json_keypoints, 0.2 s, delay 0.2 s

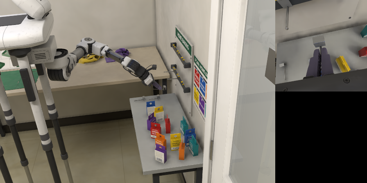R 806 86 210, 67 0 -74, -1 -100 0, 4. Base. Camera 506 -1520 1093, 9 87 -48, 99 -14 -7
{"arm": {"points": [725.3, 86.1, 299.0, 806.0, 97.9, 210.2, 805.8, 74.2, 210.1]}, "base": [0.0, 0.0, 0.000]}

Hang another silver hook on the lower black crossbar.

{"arm": {"points": [793.9, 43.7, 368.6, 868.2, 52.8, 274.3, 867.9, 32.8, 274.3]}}
